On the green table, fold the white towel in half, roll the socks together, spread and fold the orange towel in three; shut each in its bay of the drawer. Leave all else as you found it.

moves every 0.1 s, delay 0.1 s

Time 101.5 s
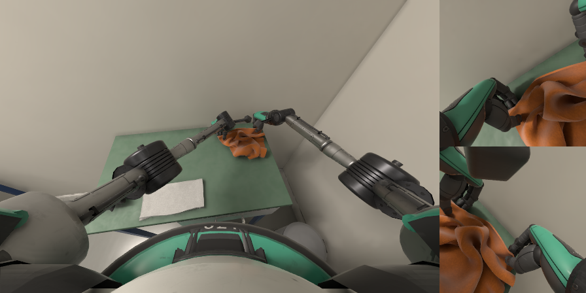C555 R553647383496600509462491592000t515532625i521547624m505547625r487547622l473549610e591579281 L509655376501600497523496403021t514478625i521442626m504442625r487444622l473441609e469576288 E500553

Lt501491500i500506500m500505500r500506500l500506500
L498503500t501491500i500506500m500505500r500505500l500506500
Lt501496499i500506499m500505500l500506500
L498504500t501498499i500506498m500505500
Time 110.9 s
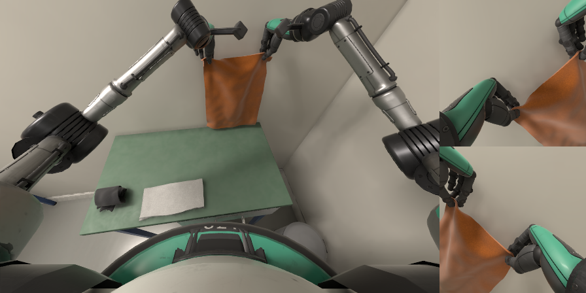C555 R544560391482591538462458582000t515533625i521547625m505547625r487547622l473549610e602558286 L497561385502591541496541409001t514466625i521450625m505450626r487453621l472451610e430559297 E500553

R505535479498499498500 L500536479497500501500
R507545472496500497500 L501545471495500501500
R506542470495500497500 L502542469494500500500
R505540469493499497500 L503540469493500500500e491516487
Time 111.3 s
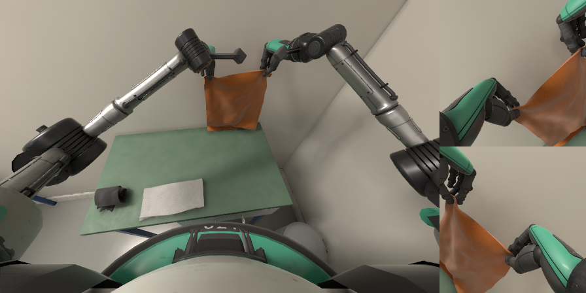C555 R546573383484593534460462584000t515533625i521547625m505547625r487547622l473549610e607563280 L497575376502593537496537407001t514466625i521450625m505450626r487453621l472451610e427565293 E500553

R504538468491499496500 L503539469491500501500e493513489
R504537468491500496500 L504537468490500501500e495513489
R504538467491500496500 L504539467490500501500e496515488
R504538467491500496500 L504538467490500500500e496514488
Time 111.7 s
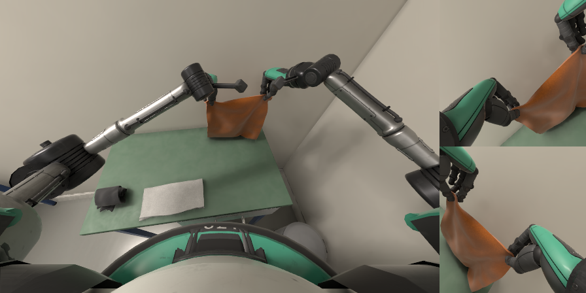C555 R548590369489597524458474587000t515533625i521547625m505547625r487547622l473549610e613566271 L499591362501597526496526403001t514466625i521451625m505450626r487453621l472451610e424572287 E500553

R504538466491500496500 L504538467490500500500
R504538466491500496500 L505537467490500501500
R504538467491500496500 L505538467490500501500
R504538467491500496500 L505538467490501500500
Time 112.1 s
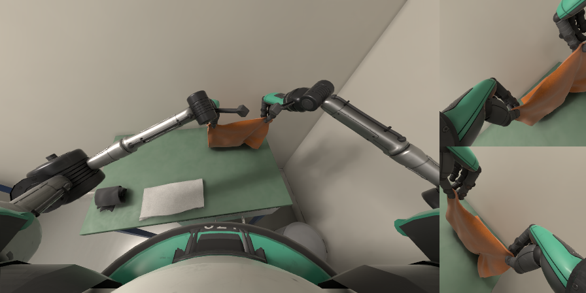C555 R549606354495599512457487589000t515533625i521547625m505546625r487547622l473549610e617567264 L500607348500599512496512401001t514467625i521451625m505450626r487453621l472451610e423578282 E500553

R504538466490500495500 L504538467490500500500
R503537465490500495500e505499490 L504537466489500501500
R504537466489500495500 L505537466488500501500
R504537466489500495500 L505537466488500501500e502510489
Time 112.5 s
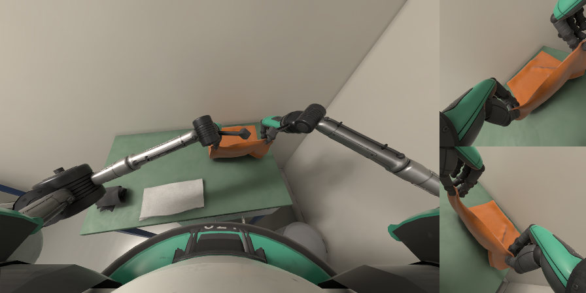C555 R551621340501600498457502590000t515533625i521547625m505546625r487547622l473549610e620568258 L502623334500600497496497400001t514467625i521451625m505450626r487453621l472451610e423584277 E500553

R504537465489500495500 L505537465488500500500e501510489
R504536465489500495500 L505536465488500500500
R504536465489500495500 L505536465488500501500
R504533463488499494500 L505533464487501501500
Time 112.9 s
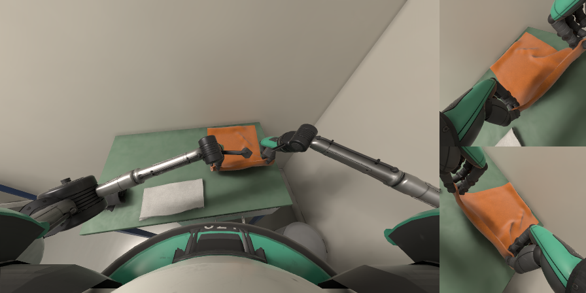C555 R553637325508598482458520589000t515532625i521547624m505546625r487547622l473549610e621569254 L504638318500598480496480402001t514467625i521451625m505451626r487453621l472451610e424588272 E500553

R504529461487499494500 L505529462485500501500
R504524459485500493500 L505524460483500501500
R504519460484500492500 L505519460483500501500
R502511474489500495500 L503512474489500500500
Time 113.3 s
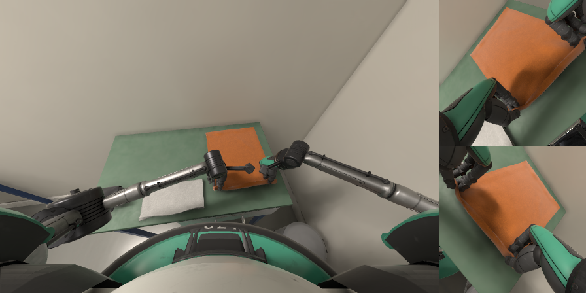C555 R555648307517592464460540582000t515532625i521547624m505546625r487547622l473549610e620572252 L506649301498591459496459409001t514467625i521451625m505451625r487453621l472451610e426593266 E500553

hold
hold
L500499501
hold
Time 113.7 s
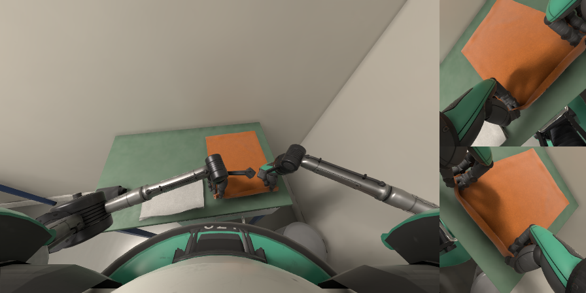C555 R556650303520588458461547580000t515532625i521547624m505546625r487547622l473549610e619573252 L507651296498588453496453412001t514467625i521451625m505451625r487453621l472451610e427595264 E500553

hold
Rt501514495i499496498m499500499r500502500l499502500 Lt502484495i499506498m500502499r500497501l500497500
Rt500503498i500509502m499511501r500508500l497510501 Lt501495498i500491502m499491500r500492501l498489501
Rt500491500i500520503m499525503r498523500l498523501 Lt501508499i500479501m499478502r498474502l499477501
Rt500487500i500526501m500526501r499525500l500521500 Lt501513499i500476500m499474501r499475500l500477500
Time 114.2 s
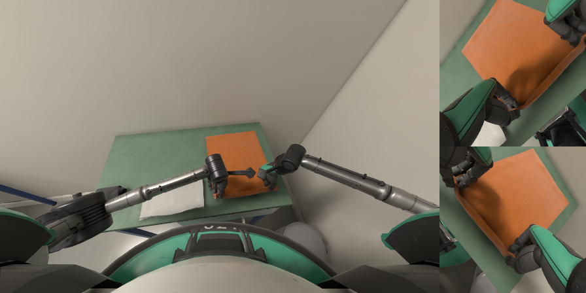C555 R556650303520588458461547580002t515533624i521549625m504552625r487552622l471555610e619573252 L507651297498589453496453412004t514467625i521448626m504446625r487448622l471445610e427594265 E500553

Rt500486501i500522499r501518500 Lt500515500i500480498m500483499r500481500
Rt500493500i500512498r502509499l502507499 Li500490498r501493498l502493499
Rl501505499 Lt500503500m500496499r501498499l501496499
Rm500501500r500501500 Li500497500m500497500
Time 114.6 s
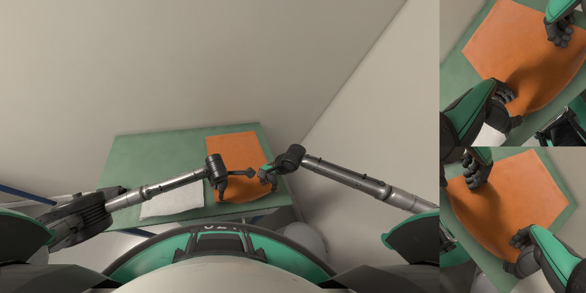C555 R556650303520589458461547580039t515520624i521574625m504574625r488574622l472574610e619573252 L507651297498589454496454412039t515481624i521427625m504427625r487425622l472425610e427594265 E500553

Li500497501
Lm500497501
Li500497501
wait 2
R501479497t500495500i500506500m500506500r500506500l500505500 L500480497t500506500i500490500m501491501r500494500l500495500e498495506
R501459494t500498500i500502500m500502500r500502500l500502500 L501460494t500502500i500493500m501495501r500498500l500498500
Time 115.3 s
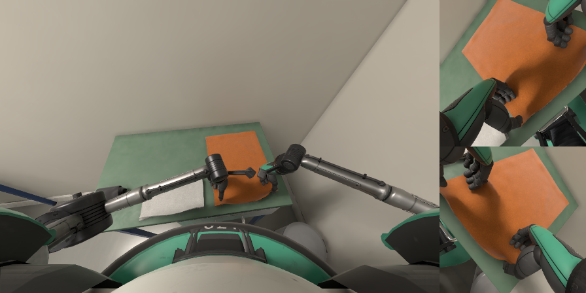C555 R556650303520589458461547580040t515519624i521574625m504574625r487575622l472577609e619573252 L507651297498589454496454411040t515481624i521426625m504425625r487425622l472423609e427594265 E500553

R501452498501500500500 L500452497501500500500i500498500m500499500
R500460505502500501500 L498460504502501500500i500504500m500504500
R498475523505500502500 L495476521505501500500i500504500l500501500
R497491540507501504500 L493492538508501500500i500503500m500502500
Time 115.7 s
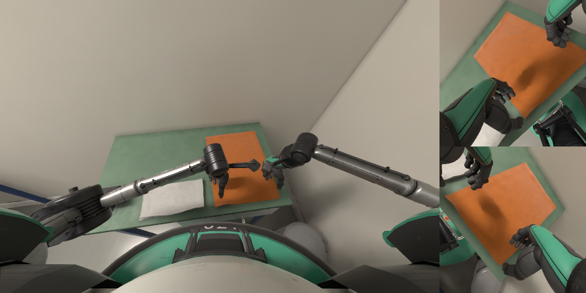C555 R556633303519589460461545581044t515517624i521576625m504577625r487577622l472579609e623566252 L507635296498590455496455411047t515483624i521421625m504421626r487423622l472421609e426592268 E500553

R496501550509501504500 L491501548510501500500
R497503551510501504500 L491502550511501499500
R497503551510500505500 L491502549511501499500e495490510
R497503551511500505500 L491502549511501499500m500501500e496490510
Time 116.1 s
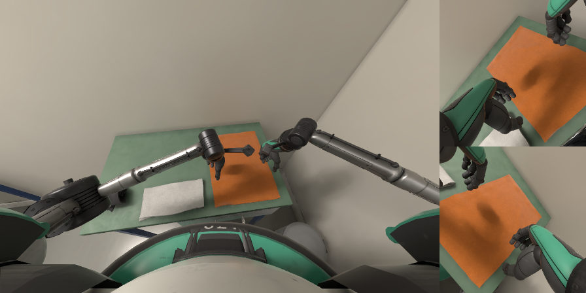C555 R555632321514594470460533585044t515517624i521576625m504576625r487577622l472579609e619570256 L504634314498594467494467406045t515483624i521424625m504423626r487423622l472421609e425589272 E500553

R497503551511501504500 L491503549511501499500e498492509
R497503551511501504500 L491503549512501499500e499493507
R497503552511501505500 L491503549512502499500
R497503552511501505500 L490503549512501499500
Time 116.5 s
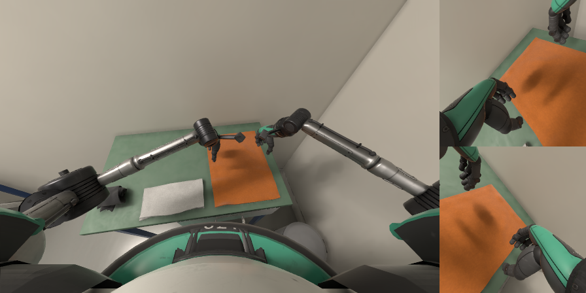C555 R553633343508598484459518589044t515517624i521576625m504576625r487577622l472579609e613574264 L500635335499598482492482402044t515483624i521424625m504424626r487423622l472421609e425585276 E500553

R496505550511500504500 L491504549512501499500
R496506549511500504500t500498500i500502500m500502500r500502500l500502500e479504520 L492506548511501499500t500502500i500498500m500498500r500498500l500498500
R496515546 L493514544
R497524542502501500500 L494523540502500500500
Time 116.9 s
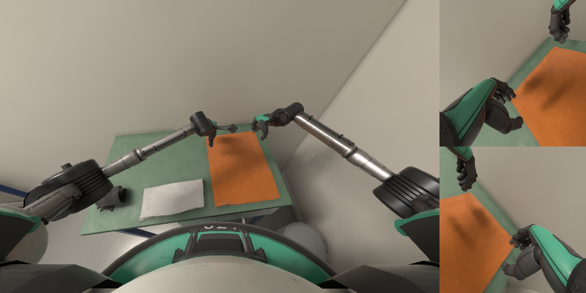C555 R551636365501600497459503591045t515517624i521577625m504577625r487577622l472579609e604577272 L496637356499600497490497401044t515483624i521424625m504424626r487423622l472421609e427583280 E500553

R496532535497501498500 L496531535497500500500
R496535530495500497500 L497535531494501500500
R496527519496500498500 L498527520
R498513508 L499512508499500500500
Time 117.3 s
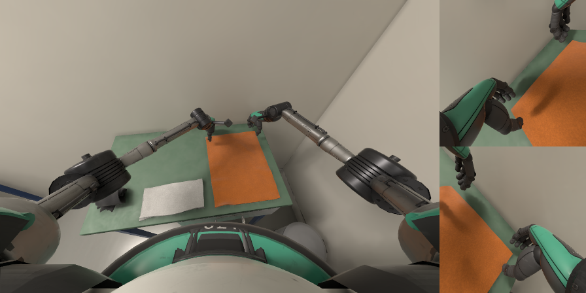C555 R550647380502600495459506591048t515515624i521578625m504578626r487579622l472581609e587577284 L494649371499600494490494401048t515485624i521422625m504422626r487421622l472419609e438581285 E500553

R501502501501500499500
hold
hold
hold
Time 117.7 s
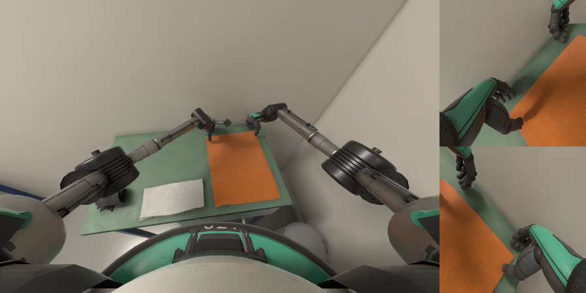C555 R549650382503600494459507591048t515515624i521578625m504578626r487579622l472581609e582576287 L493652373499600493490493401048t515485624i521422625m504422626r487421622l472419609e441581287 E500553

hold
R499501500
hold
hold
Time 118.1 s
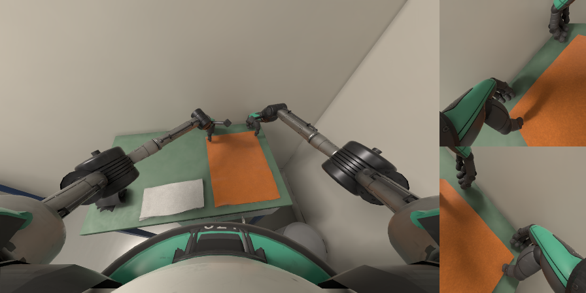C555 R549651382503600494459507591048t515515624i521578625m504578626r487579622l472581609e582576286 L494652373499600493490493401048t515485624i521422625m504422626r487421622l472419609e441581286 E500553

hold
hold
R499500498 L501501499
R499501496 L502501497
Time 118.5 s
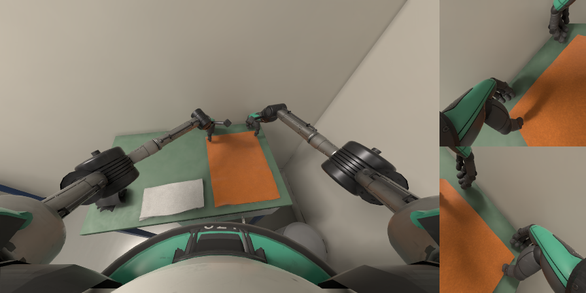C555 R549651382503600494459507591048t515515624i521578625m504578626r487579622l472581609e582576287 L493652373499600493490493401048t515485624i521422625m504422626r487421622l472419609e441581286 E500553

R498501495 L503501496
R498501496 L503501497
L502501498
hold
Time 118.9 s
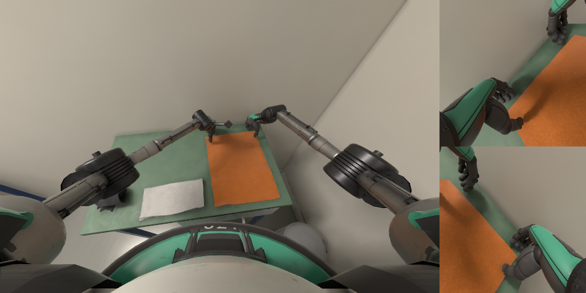C555 R548651380503600494459507591048t515515624i521578625m504578626r487579622l472581609e583577286 L495652372499600493490493401048t515485624i521422625m504422626r487421622l472419609e441581286 E500553

hold
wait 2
R500499499
hold
hold
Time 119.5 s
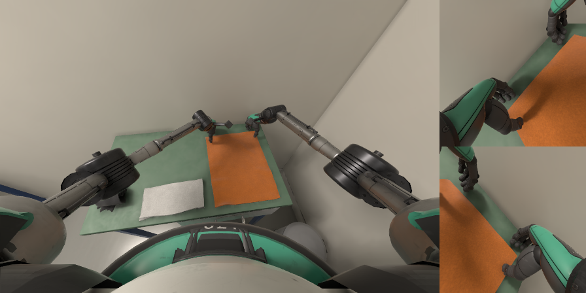C555 R548651380503600494459507591048t515515624i521578625m504578626r487579622l472581609e583577285 L495653372499600493490493401048t515485624i521422625m504422626r487421622l472419609e442581286 E500553

hold
R500501500 L500501500
R500503499 L500504500
R500505499 L500506499
R500507499 L500506499
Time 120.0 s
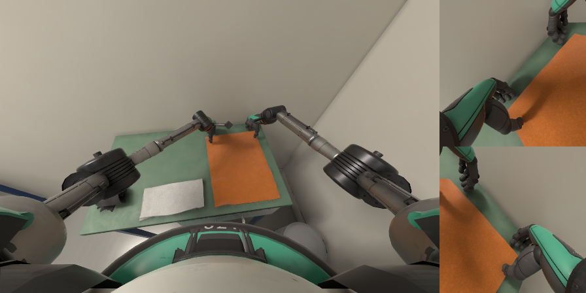C555 R549652380503600494459507591048t515515624i521578625m504578626r487579622l472581609e583578285 L495654372499600493490493401048t515485624i521422625m504422626r487421622l472419609e442581286 E500553

R500505500t500506500i500495500m500495500r500495500l500494500 L500504500t500495500i500505500m500505500r500505500l500506500
hold
R500502500m500495500r500495500 L500502499t500495500i500505500m500505500r500505500l500505500
Rt500504500i500496500m500495500r500494500l500495500 Lt500496500i500505500m500506500r500505500l500505500
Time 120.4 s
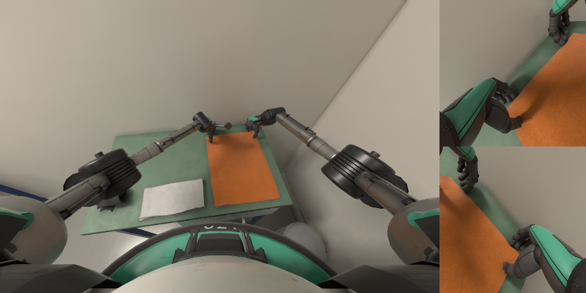C555 R549653380503600494459507591039t515519624i521574625m504574625r487575622l472576609e582578286 L495655372499600493490493401040t515481624i521425625m504426626r487425622l472425609e443582286 E500553

R501503500t500504500i500496500m500495500l500495500 L500503499t500496500i500505500m500505500r500505500l500505500
R501503499t500504500i500496500m500495500r500494500l500495500 Lt500496500i500505500m500505500r500505500l500505500
R501504499t500505500i500496500m500495500r500494500l500495500 L499504499499499501500t500496500i500506500m500506500r500505500l500505500
R501504499499500500500t500505500i500496500m500495500r500494500l500495500 Lt500496500i500506500r500505500l500505500
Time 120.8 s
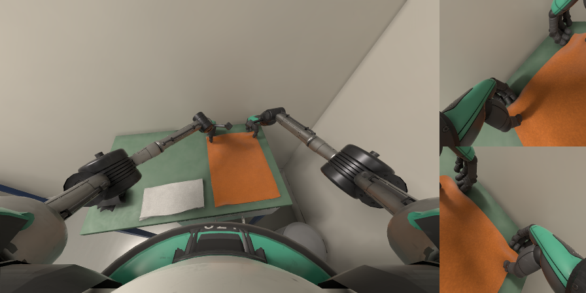C555 R549654380503600494459506591032t515523625i521571625m504568625r487568622l472570609e582578286 L495655372500600494490494401032t515478624i521430626m504432626r487431622l472430609e443582286 E500553

Rt500506500i500496500m500495500r500494500l500495500 Lt500495500i500506500m500506500r500505500l500505500
Rt500506500i500495500m500495500r500494500l500495500 Lt500495500i500506500m500506500r500505500l501505500
Rt500506500i500495500m500494500r500494500l501495500 Lt500495500i500506500m500506500r500505500l501505500
Rt500507499i500495500m500494499r500494500l501495500 Lt500495500i500507500m500506500r500505500l500505500
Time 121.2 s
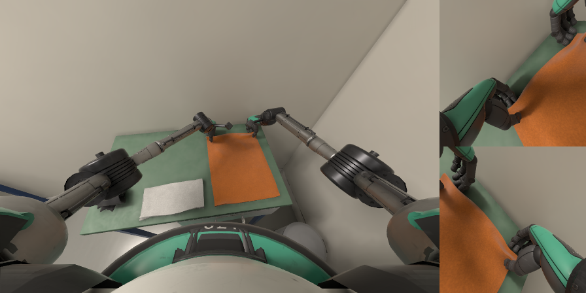C555 R549654381503600494459507591023t515527625i521567625m504563626r487560622l472564609e581578286 L495655372499600493491493401021t515473625i521435626m504440626r487437622l472437609e443582286 E500553

Rt500502499i500495500m500494499r500494500l500495500 Lt500494500i500507500m500506500r500505500l500505500
Ri500495500m500495500r500494500l500495500 Lt500494500i500507500m500506500r500505500l500505500
Ri500495500m500495500r500494500l500495500 Lt500494499i500508499m500506499r500505500l500505500
Ri500494500m500495500r500494500l500495500 Lt500493499i500508499m500506499r500506500l500505500
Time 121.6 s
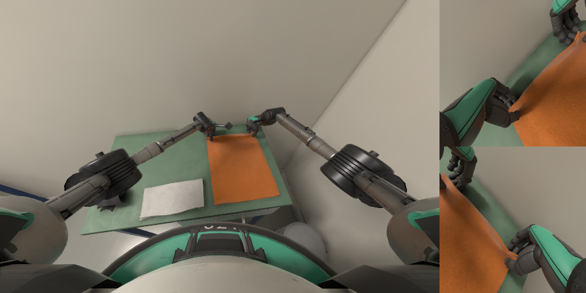C555 R548654381503600494459507591015t515529624i521562626m504556625r487553622l472557609e581578286 L495655372499600493491493401010t515470625i521443626m504446626r487444622l472443609e443582286 E500553

Ri500494500m500495500r500495499l500495500 Lt500497499i500507499m500506499r500506500l500505500
Ri500494500m500495500l500495500 Li500506499m500505499r500506500l500505500
Ri500493499m500495500l500495500 Lt500495499i500504499m500501499r500505500l500504500
Ri500493499m500496499 Lt500489498m500502499
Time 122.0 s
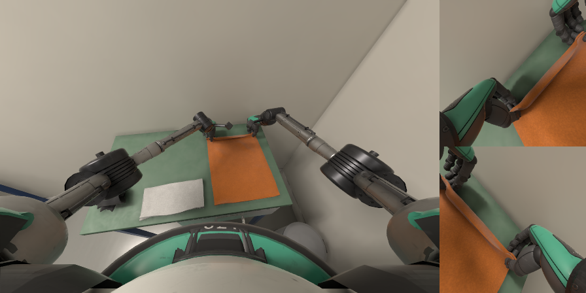C555 R548654381502600494459507591010t515528624i521556626m504550626r487547621l472551609e581578286 L495655372499600493491493401005t515470625i521449626m504450626r487451622l472449609e443582286 E500553

R501504499i500493499 Lt501483496i499505498m500504498
R501504499i500494499 Lt502480494i499508496m500506497
Rt501504500i500497499
R501504499t501510498i499495498m501496499 Li499509497
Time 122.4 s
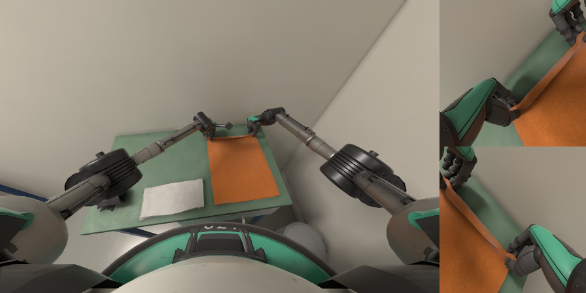C555 R548654381503600494459507591006t515528624i522551626m504548625r487547621l472549609e581578286 L495655372499600493491493401003t515467625i521449625m503449626r487453622l472451609e443582286 E500553

Rt502516496i499493497m501495498
R501505499t502518496i499492497m501494498
Lt502482494
Lt502481494m501506497
Rt502518495i499493497m500495497
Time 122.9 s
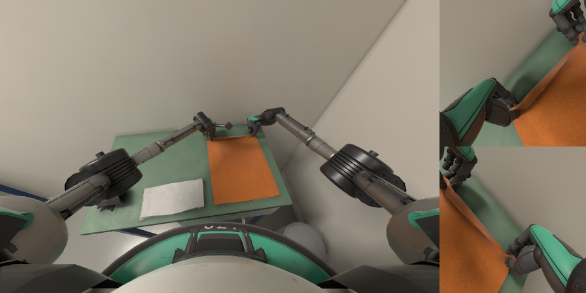C555 R548654381503600494459507591002t515530625i521547625m504548626r487547621l472549609e581578286 L495655372499600493491493401002t515467625i521450626m503449626r487453622l472451609e443582286 E500553

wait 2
R502490493502500501500 L501489494502501500500
R504475486504501501500 L501474487504502499500
R505465482505502502500 L501465482505502499500
R504464478505501502500 L502465479505502500500
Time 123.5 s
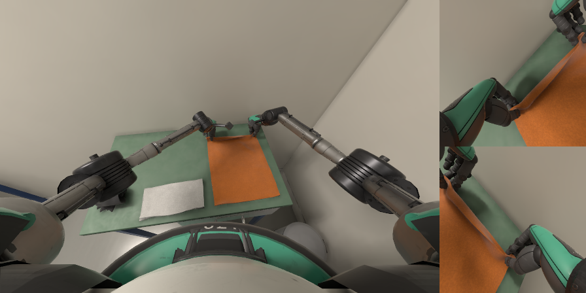C555 R549649377502600496460505591002t515531625i521547624m504548626r487547621l472549609e588579281 L495650369500600495489495401002t515467625i521450626m504450625r487453622l472451609e438582283 E500553

R505470472505501503500 L503472472506501499500
R507478467506500503500 L504478467506500499500
R508483464506500503500 L505484463506500499500e478506483
R508487462506500502500 L506487462506500499500e481506483
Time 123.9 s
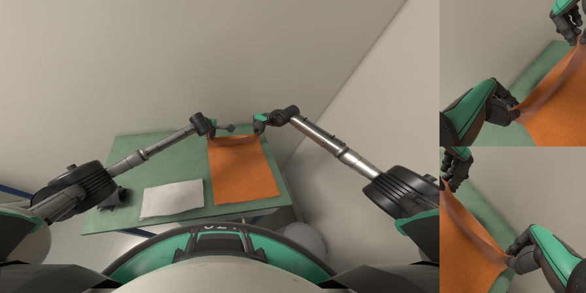C555 R551637367498600504461496592001t515531625i521547624m504548626r487547621l472549609e603579271 L497638359501600504488504401002t515467625i521449626m504450626r487453622l472451609e428585278 E500553

R507494461506500502500 L505495460506500499500e484508481
R507502460506500503500 L505502460506500500500e488510479
R507508460505500503500 L505508460506500500500e490510478
R507512461505499502500 L506512461506500499500e492511477
